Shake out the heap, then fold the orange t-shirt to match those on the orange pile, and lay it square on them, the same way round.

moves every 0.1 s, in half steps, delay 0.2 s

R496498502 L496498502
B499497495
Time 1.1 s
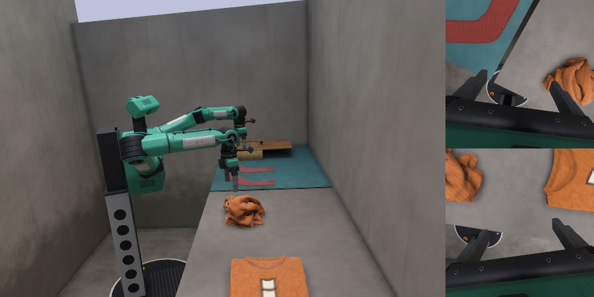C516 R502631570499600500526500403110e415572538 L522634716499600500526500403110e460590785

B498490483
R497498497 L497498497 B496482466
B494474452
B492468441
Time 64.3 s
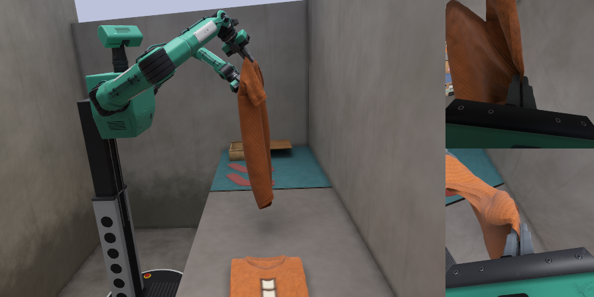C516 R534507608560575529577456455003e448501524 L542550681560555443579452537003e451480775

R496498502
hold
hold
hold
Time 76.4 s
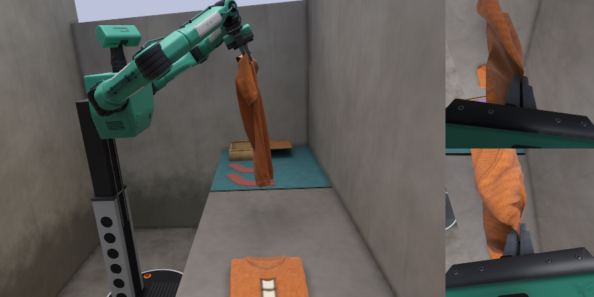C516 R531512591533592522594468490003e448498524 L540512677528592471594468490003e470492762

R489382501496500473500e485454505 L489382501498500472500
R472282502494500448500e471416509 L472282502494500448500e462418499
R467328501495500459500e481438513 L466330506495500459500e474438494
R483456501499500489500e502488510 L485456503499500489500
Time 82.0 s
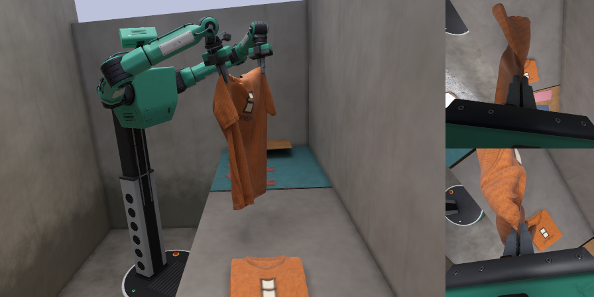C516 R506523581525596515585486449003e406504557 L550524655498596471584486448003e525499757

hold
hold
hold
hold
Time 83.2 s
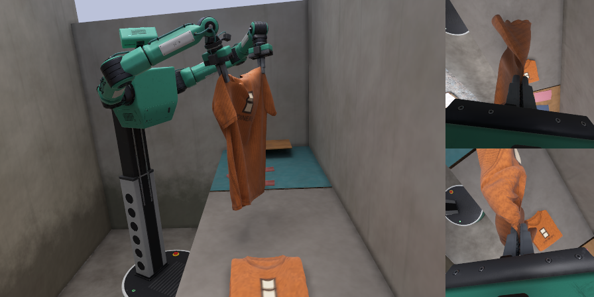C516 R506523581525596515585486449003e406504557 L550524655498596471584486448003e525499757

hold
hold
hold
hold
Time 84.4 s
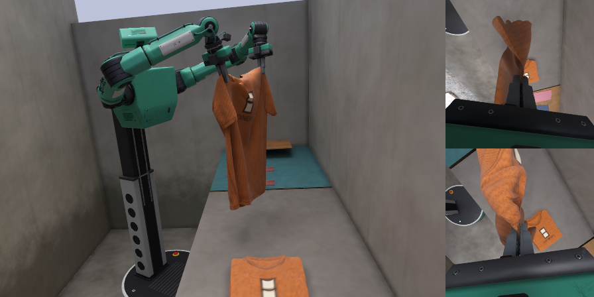C516 R506523581525596515585486449003e406504557 L550524655498596471584486448003e525499757

R492498525502506501500 L507498514504504501500
R490498533502508501500 L509498521504506501500
R489498541503510503500 L511498525507510501500
R488498548503510505500 L515498531508512499500
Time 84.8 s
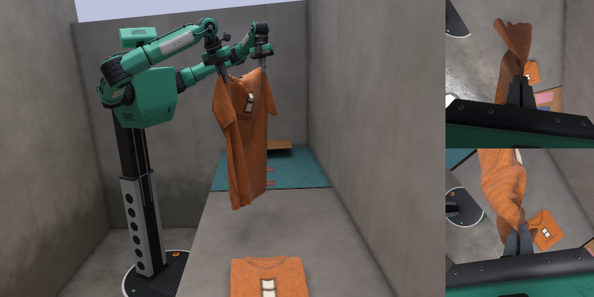C516 R505524584525596515583487446003e406503557 L552524656497596473583487446003e525499757

R487498555503512505500 L517498533510512498500
R487500565503514505500 L521500537511512499500
R484500571505516504500e517490511 L522500539513514500500
R485500576506518505500e517486514 L523500544514518499500
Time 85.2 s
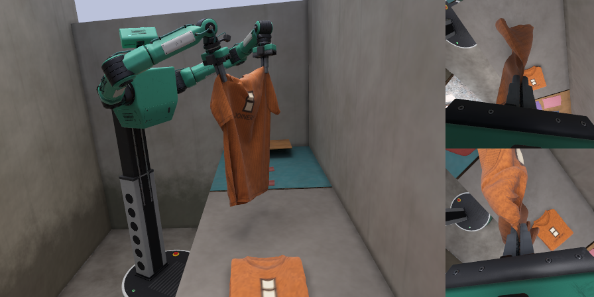C516 R503524595523596515578491439003e407503558 L556524663496598479578490439003e525499757

R484500584508518506500e523486517 L525500545515518497500
R483500591508520506500e527484520 L526500546515518497500
R485500595508522506500 L527500549517520496500
R487502599509522508500 L527500552517522496500e496484492
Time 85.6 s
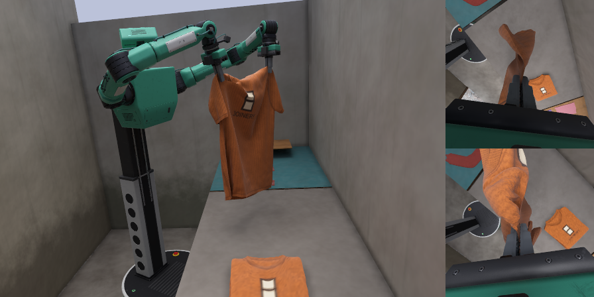C516 R500524612521596516570497428003e409499560 L562524672494599490570497428003e525499757

R487500605509522508500 L528502550518524497500e491474492
R486500609509522508500 L527502549518524497500e490474494
R488502610510522506500 L525500550518524494500e490476497
R489502612512522505500 L525500550518524491500e490476499
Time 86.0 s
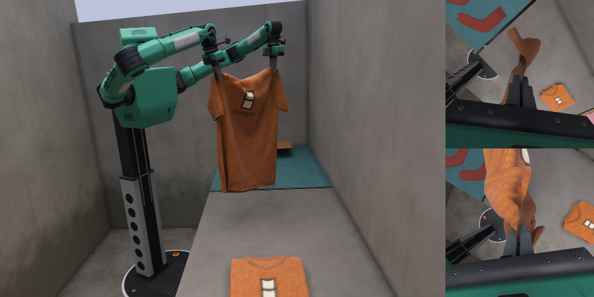C516 R498525634519597518556504417003e416495566 L569525682496600504556505418003e524495758

R490502610513524506500 L522502548516526493500e489476501
R492502611513524506500 L521502547518526494500e489476501
R495502611513522503500 L521500547518524494500e489478501
R496502610513522503500 L519500545516524493500e491486508
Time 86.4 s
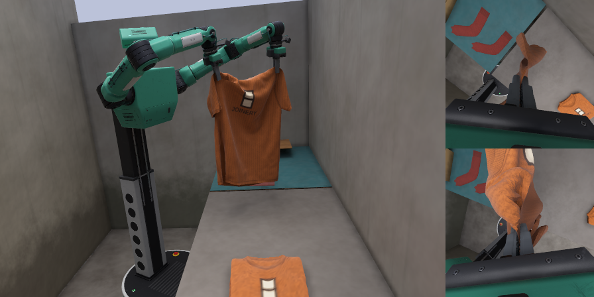C516 R497526655518596522542513410003e425491575 L575526692502599515542513410003e521490760

R497502608513522503500 L518502544515524492500
R500500605513522503500 L515502541515524492500
R500502602514522502500e535486558 L513502540515524492500
R501502595513520500500e529486559 L510502537515524492500
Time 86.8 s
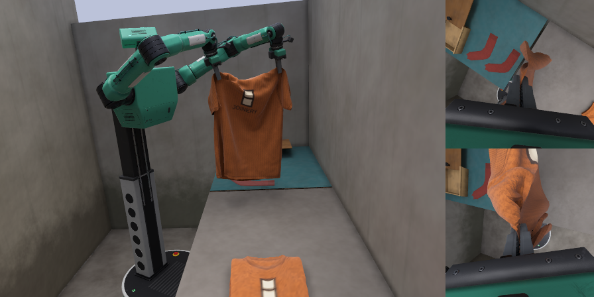C516 R497527679519594527526522406003e435486588 L580527702510596526526522406003e519486764

R500500589513518500500e529492559 L509500536514522493500
R501500585513516500500e527494557 L507500532512520492500
R504502579511516499500 L508502531512518492500
R506502573510516501500 L505502528511518493500
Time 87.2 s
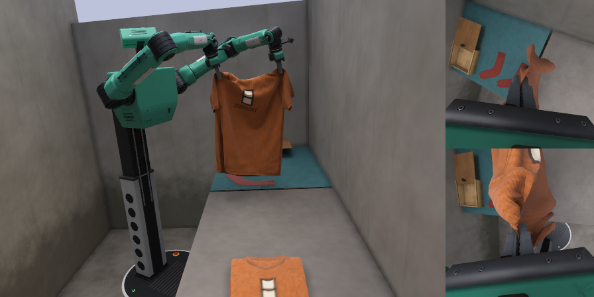C516 R498528703522592533509532406003e441483601 L584528712522592533509532406003e518487770

R504502566510514501500 L505500525508516494500
R504500561510512498500 L503500524508514494500
R503500552507510498500e512496542 L502500520507512495500
R502500544507510498500e509496536 L500500516507512495500
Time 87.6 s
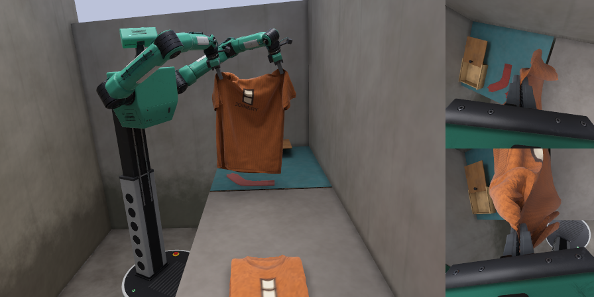C516 R500529719526589537499538408003e446481613 L586529718531588536499539408003e517487776

R500500537506508500500e508500531 L500498513507510495500
R498498530506506500500e508502525 L498498512505508497500
R497498521506504500500 L498498509
R498498512 L497498503501502498500
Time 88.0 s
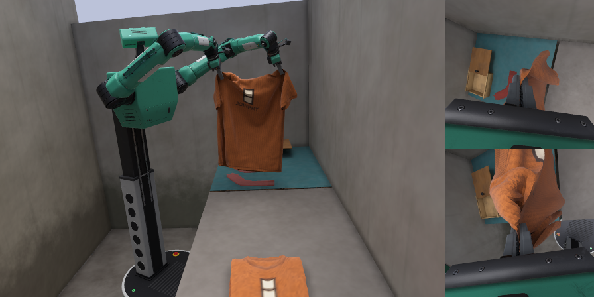C516 R501530729529588539493542410003e448480622 L587529722537585538493543410003e516488780

hold
hold
hold
R494498498
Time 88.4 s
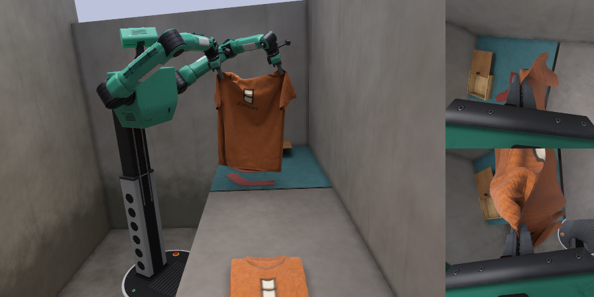C516 R502530731530587540492544411003e448480624 L588530723538584538492544411003e516488781

hold
R494498498
R495498496 L496496499
R495498496
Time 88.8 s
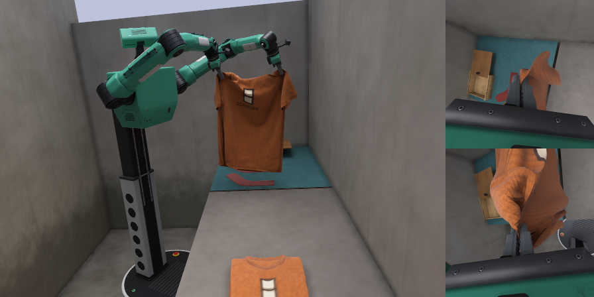C516 R502530731530587540492544411003e448480624 L588530723538584538492544411003e516488781

L495496496
hold
hold
hold
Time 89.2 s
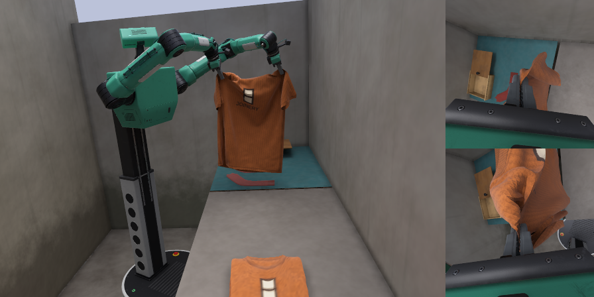C516 R502530731530587540492544411003e448480623 L588529723538584538492544411003e516488781

hold
hold
hold
hold
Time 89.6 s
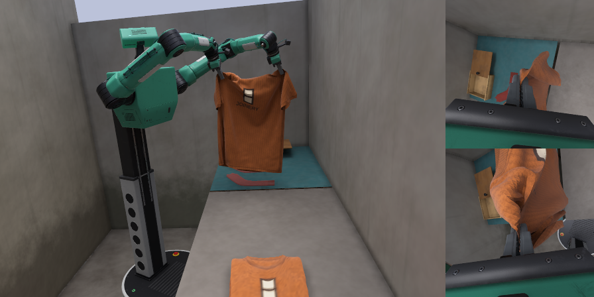C516 R502530731530587540492544411003e448480623 L588529723538584538492544411003e516488781

hold
hold
hold
hold
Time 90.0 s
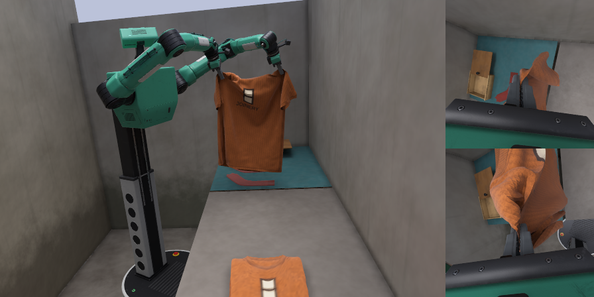C516 R502530731530587540492544411003e448480623 L588529722538584538492544411003e516488781

hold
hold
hold
hold
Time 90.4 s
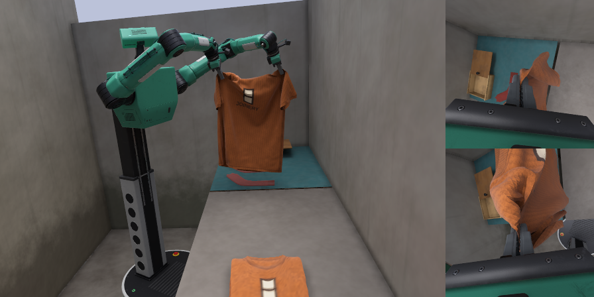C516 R502530731530587540492544411003e448480623 L588529723538584538492544411003e516488781

hold
hold
hold
hold
hold
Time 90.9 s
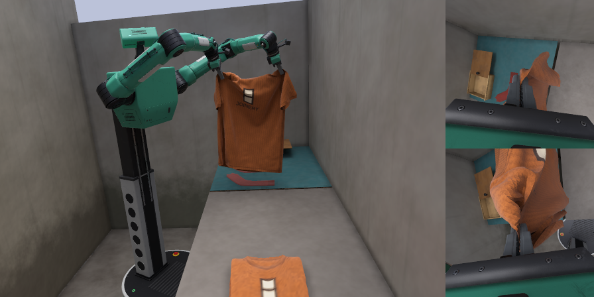C516 R502530731530587540492544411003e448480623 L588529723538584538492544411003e516488781

hold
R497518500500502500500 L496520502
R497538500 L496542502500502500500
R497548500 L498550499
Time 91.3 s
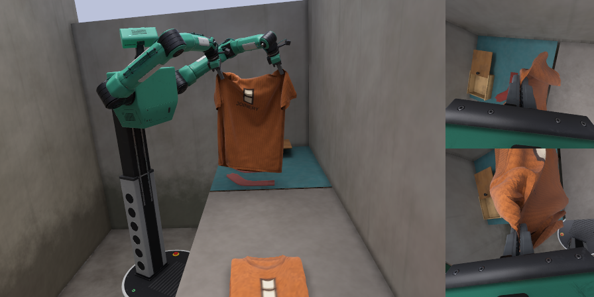C516 R502530731530587540492544411003e448480623 L588530722538584538492544410003e516488781

R497550497503500500500 L498548496503500500500
R495552493e509520492 L495550493
R493548486503500500500e508518491 L493548486
R492546472503500500500e505522475 L491548474503500500500
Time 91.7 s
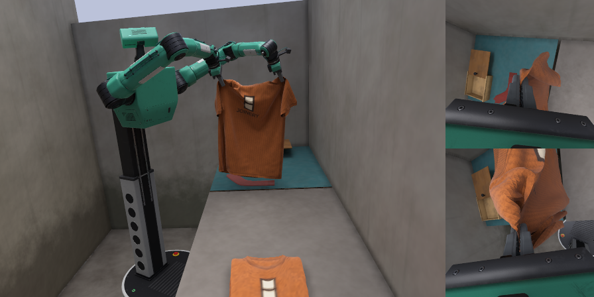C516 R502542731530586540491545411003e450484623 L588541722538584539491545411003e517492781

R491548455503500500500 L491546455504500498500
R491548437506500500500 L491546437504500498500
R490548426 L490546426506500500500e521508426
R490550426503500500500 L490548426e519510425
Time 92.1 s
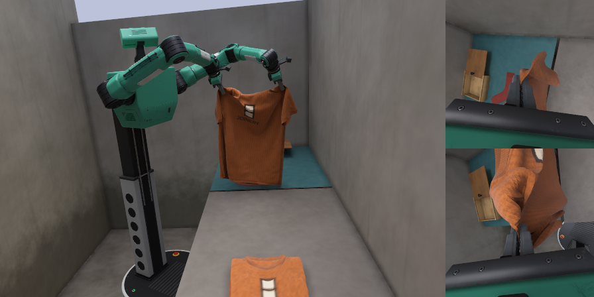C516 R501553724530585542491546412003e451487617 L587553716539583541492547412003e520495776

R489554430503500500500 L490550431503502500500
R489556436503500500500 L491554440503502500500
R489556438503500500500e484536442 L489556438504500498500
R489558436503500500500e481536442 L490556434504500498500
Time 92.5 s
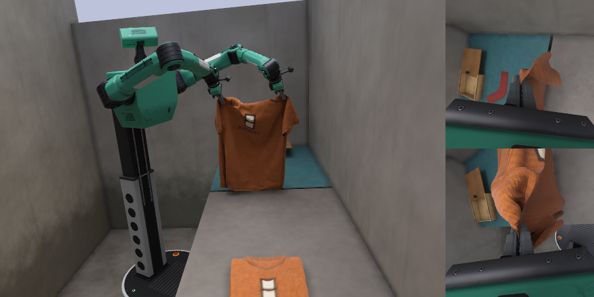C516 R500564708530584545491549414003e448493603 L585564700538582543491550414003e524497761

R490558431503502500500e480542441 L492556433
R490558431504502501500e478546442 L492556433503500500500
R489556436504500501500e477544447 L489554436504500498500
R489554438503500500500e474544447 L489552438504502498500
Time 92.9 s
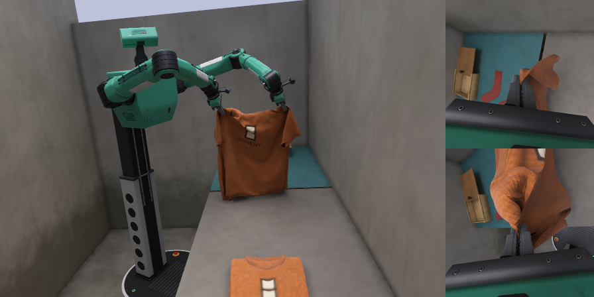C516 R498577694531583547491552415003e444501590 L584577686538580545492552415003e527503745

R488554440503500500500e473544451 L491552443
R490552441503500500500e474544457 L491550443501500498500
R491550443503500500500e471540457 L491546445503500500500
R491546445 L491546445
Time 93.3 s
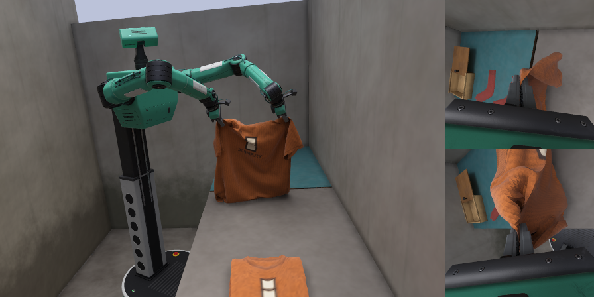C516 R497590681530581549491554416003e438509579 L583590673539579547492554416003e527512730

R492544448501500498500 L492544448503502497500
R493544452503500500500 L493540452503502497500
R491542455503500500500 L492538457503500500500
R491538458 L492536459
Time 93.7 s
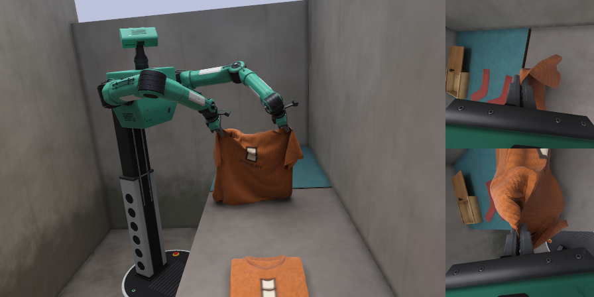C516 R495600669531580551492556417003e432517571 L582600661540578549492556418003e524521716

R494532464501502498500 L493532465501500498500
R496518480 L496518480
R495506496500500500500
hold
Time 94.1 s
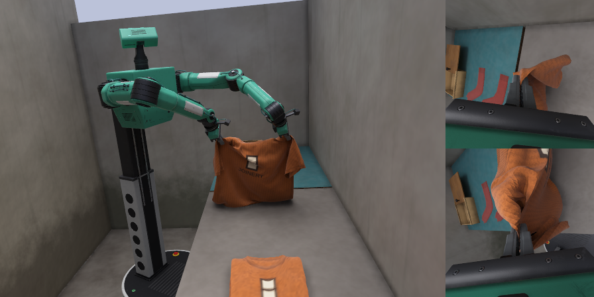C516 R495608660532579552491557418003e426524565 L580608652539577550492557418003e519531704

R498498506
hold
hold
R499498502e505500504 L497500500
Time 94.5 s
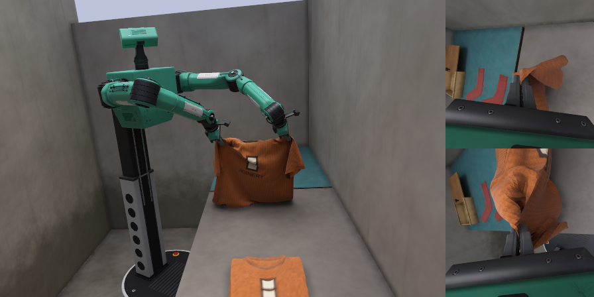C516 R494608660531579552491557418003e426525565 L581608652539577550492557418003e519531703

R499498504e506502505 L499500502
Re505504504 L499498504
R499498504
hold
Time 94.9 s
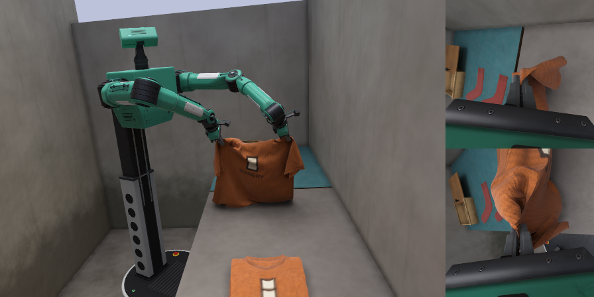C516 R495608660531579552491557418003e426524565 L581609651539577550492557418003e518532702

hold
hold
hold
hold
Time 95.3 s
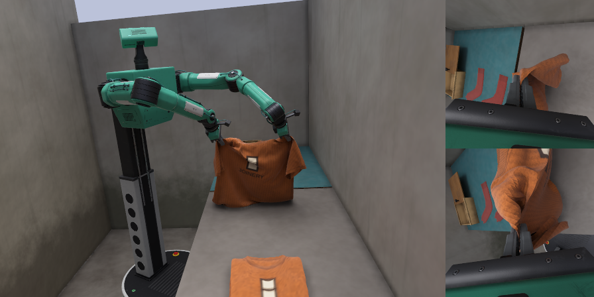C516 R495608660531579552491557418003e427524565 L581609652539577550492557418003e519532703

hold
hold
hold
hold
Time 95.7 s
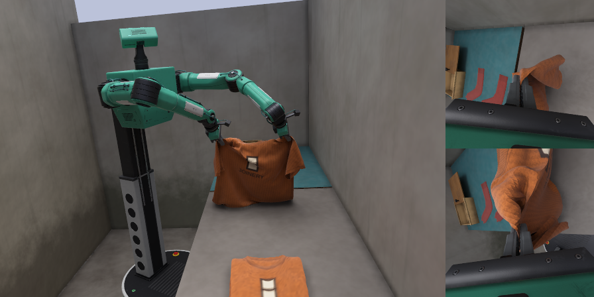C516 R495608660531579552491557418003e427524565 L581609652539577550492557418003e519532703

hold
hold
hold
hold
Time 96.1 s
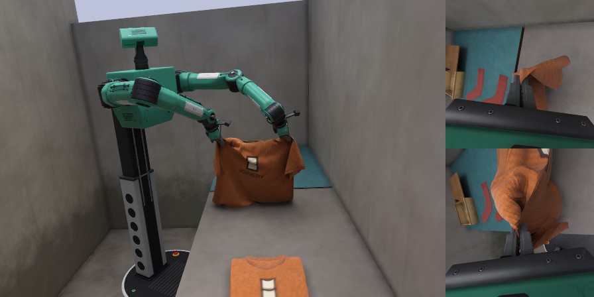C516 R495608660531579552491557418003e427524565 L581609652539577550492557418003e519532703

hold
hold
hold
hold
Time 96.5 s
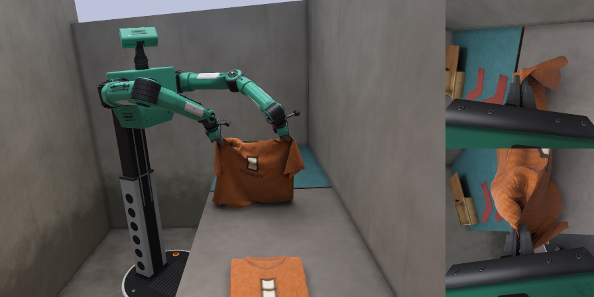C516 R495608660531579552491557418003e427524565 L581609652539577550492557418003e519532703

hold
hold
hold
hold
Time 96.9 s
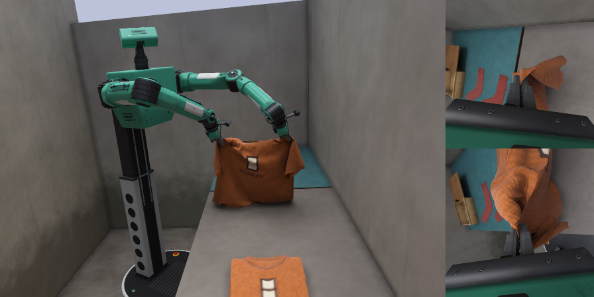C516 R495608660531579552491557418003e427524565 L581609652539577550492557418003e519532703

hold
hold
hold
hold
hold
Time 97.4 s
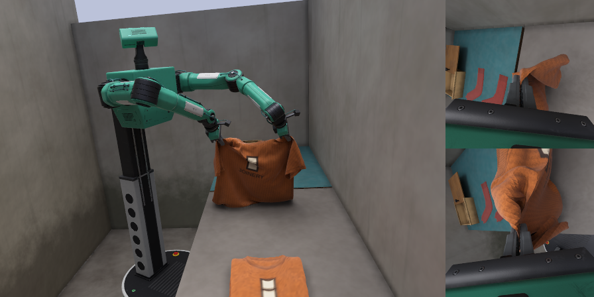C516 R495608660531579552491557418003e427524565 L581609652539577550492557418003e519532703

hold
hold
R496498505
L498498506 B501499500
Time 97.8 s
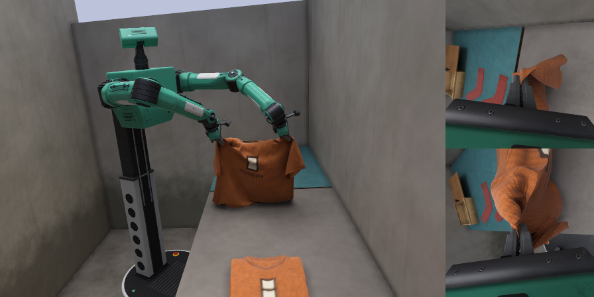C516 R495608660531579552491557418003e427524565 L581609652539577550492557418003e519532703

R498498506 B501498501
R498498506 L498496506 B501497501
R498498509 L498496506 B501497500
R497498510 L498496509 B501496500
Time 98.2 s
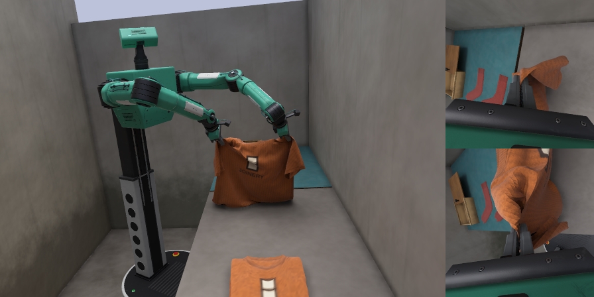C516 R495608660531579552491557418003e427524565 L581609652539577550492557418003e519532703

R498498509 L497498510 B502496501
R497498510 L498498512 B502495501
R498498512 L499498510500502500500 B502495501
R498500514 L498498512 B502494501
